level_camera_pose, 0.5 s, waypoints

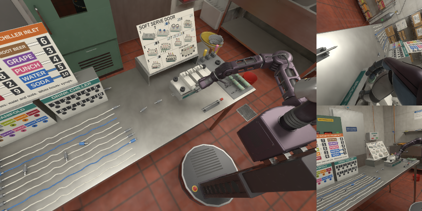R 295 779 600, -19 94 29, -84 0 -54, 35, tips 12 15 105, 20 63 105, 5 63 105, -8 34 55, -18 33 50. Base. Camera 1703, 3 86 52, 100 -4 0
R574695400481594529416500446035t500500500i500500500m500500500r500500500l500500500 B500500500

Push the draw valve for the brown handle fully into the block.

R573695401481594530416500446035r500500499
